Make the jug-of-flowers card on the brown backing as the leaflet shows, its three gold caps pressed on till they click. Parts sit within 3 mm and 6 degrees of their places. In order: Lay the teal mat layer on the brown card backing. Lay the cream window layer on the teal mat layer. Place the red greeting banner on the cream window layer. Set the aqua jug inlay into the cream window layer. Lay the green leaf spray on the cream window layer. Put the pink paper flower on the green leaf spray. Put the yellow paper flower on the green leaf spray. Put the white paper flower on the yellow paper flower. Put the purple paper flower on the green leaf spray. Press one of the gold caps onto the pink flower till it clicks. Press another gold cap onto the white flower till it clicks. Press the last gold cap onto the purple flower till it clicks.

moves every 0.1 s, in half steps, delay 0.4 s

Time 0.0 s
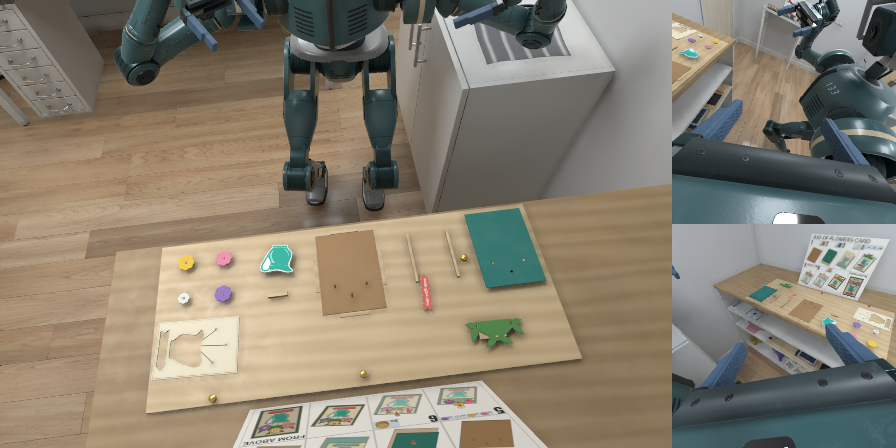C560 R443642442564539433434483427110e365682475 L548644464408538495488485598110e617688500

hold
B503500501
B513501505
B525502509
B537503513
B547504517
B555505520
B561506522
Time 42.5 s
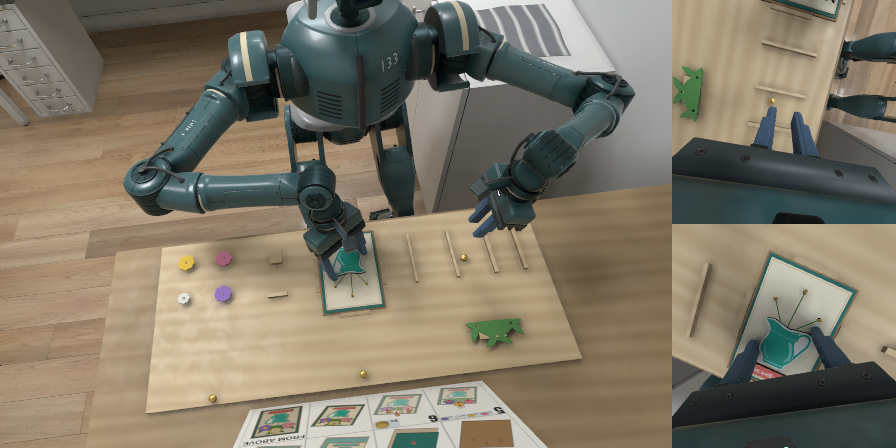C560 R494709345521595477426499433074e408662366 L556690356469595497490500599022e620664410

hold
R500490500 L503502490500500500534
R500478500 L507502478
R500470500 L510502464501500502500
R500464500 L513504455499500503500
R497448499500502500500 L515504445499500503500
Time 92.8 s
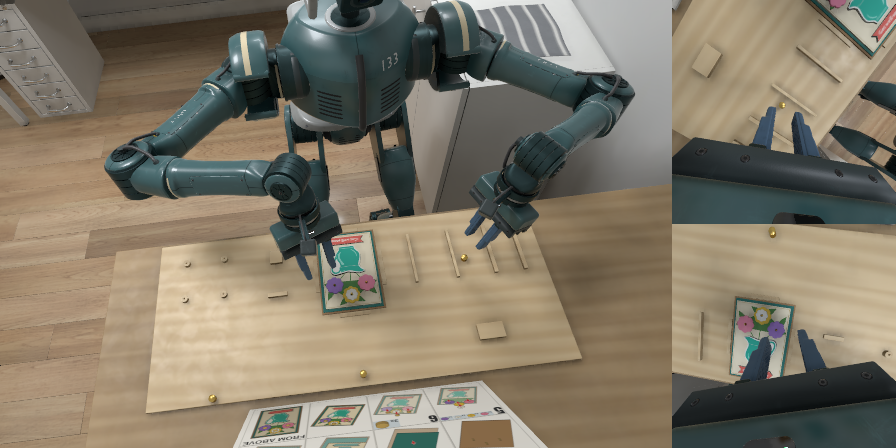C560 R479689335515594471411500455038e400655371 L556694351472595484452500588024e621665411

R401500516 L500520500498500501500
R409500515503504501500 L500518500
R421502513503506501500 L500516500
R443506509 L500512500
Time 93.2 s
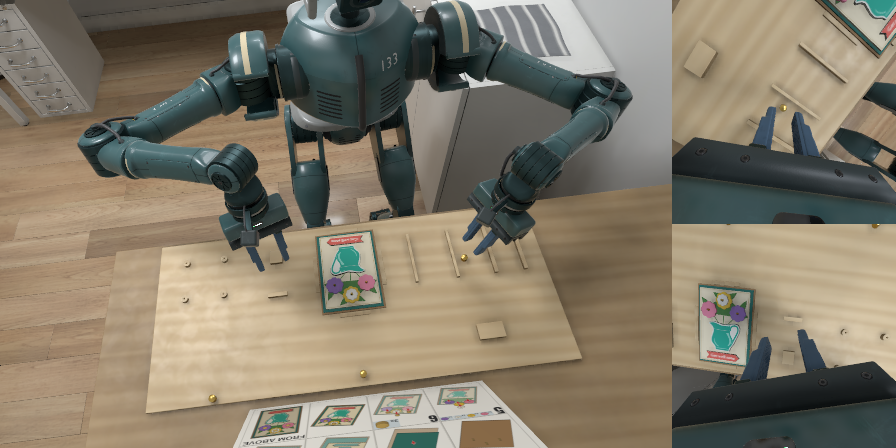C560 R459688338514595471409500458038e384656386 L556698351471594485452499588024e621667411

R465508505500504500500 L500508500
R484506502
R496506500
R500504500
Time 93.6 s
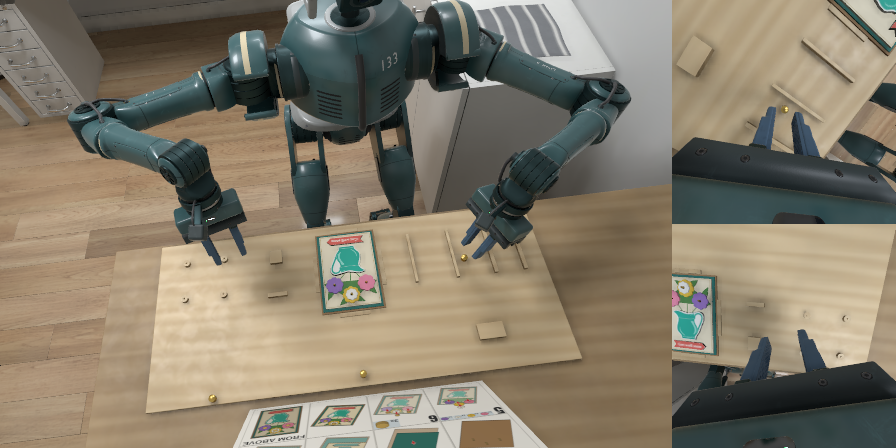C560 R437689342512595471408500462038e373659402 L556702350471594484452500588024e621668412

hold
hold
L496508501
L494514500499498503500
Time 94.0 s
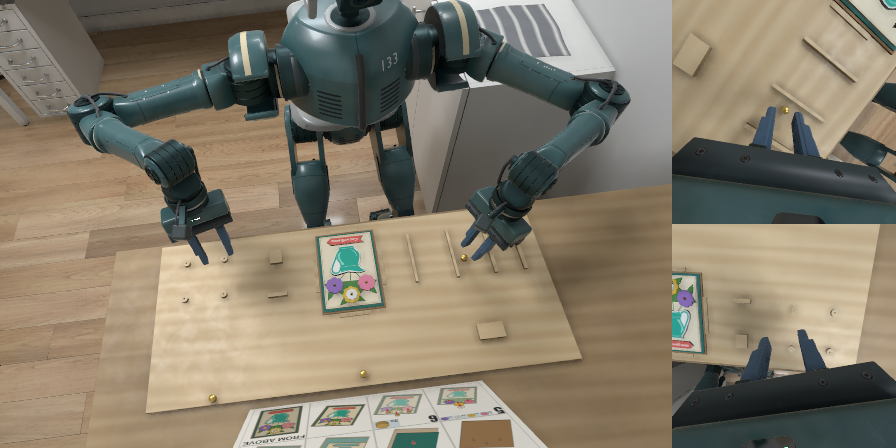C560 R432690343512595471407500463038e371660406 L556703350471594484452500588024e621669412

L491520499
L493522498
L492522497
L494518496
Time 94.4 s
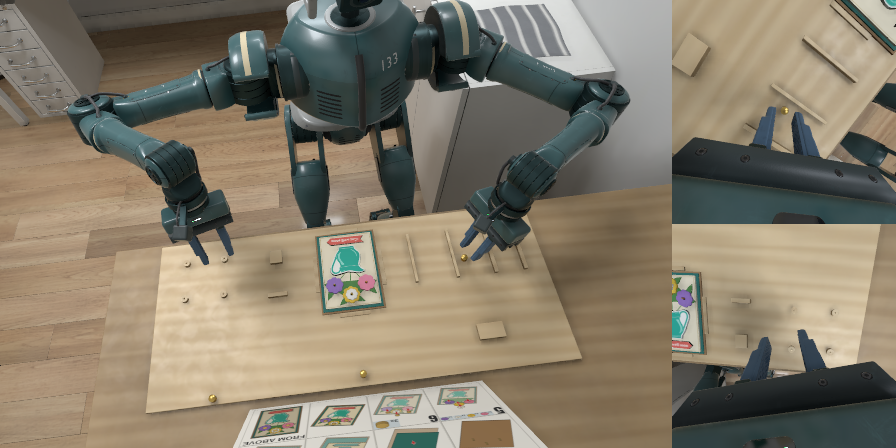C560 R432690343512595471407500463038e371660406 L555705351470594484452500588024e621669412

L495512498
L497508499
hold
hold
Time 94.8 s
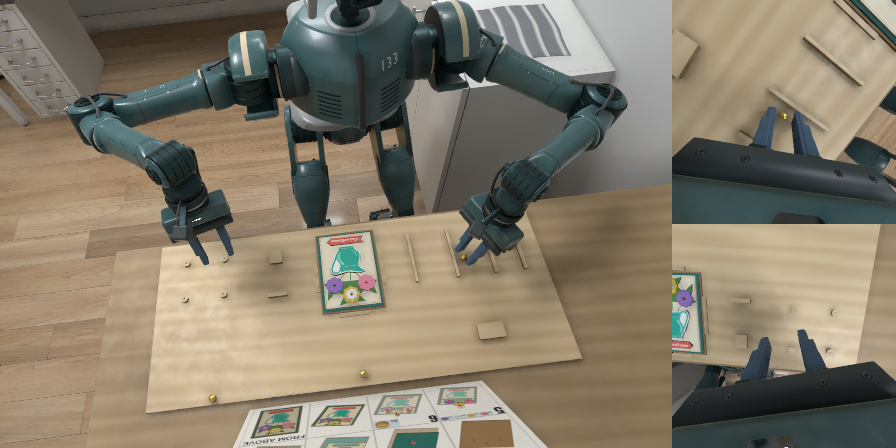C560 R432690343512595471407500463038e371660406 L553709350470594483451500587024e621671412

hold
L500500500500500500476
hold
hold
hold
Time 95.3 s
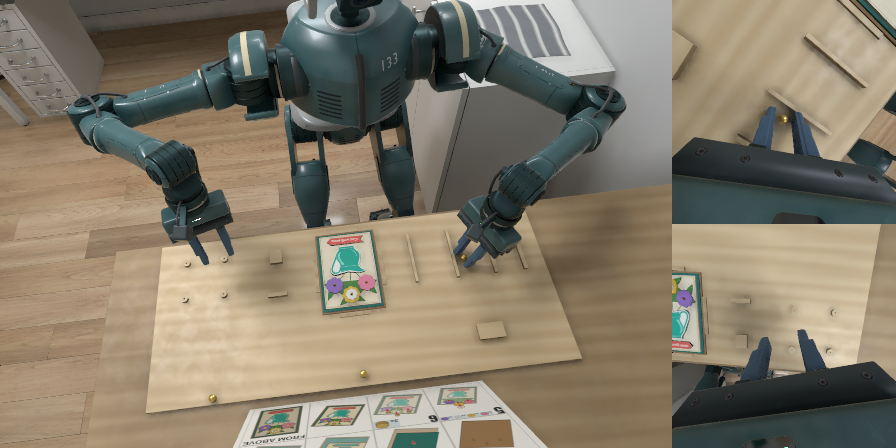C560 R432690343512595471407500463038e371660406 L553710350470594483451500587024e621672412

hold
hold
hold
hold
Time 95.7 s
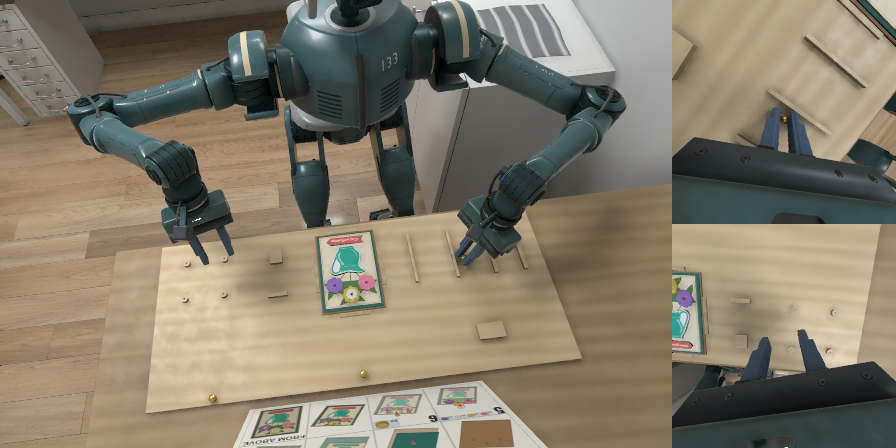C560 R432690343512595471407500463038e371660406 L553710350470594483451500587012e621672412

L500488500
L500478500
L497468499
L493464498
L473460495501492497500
L449462490501484497500
L425476482501476497500
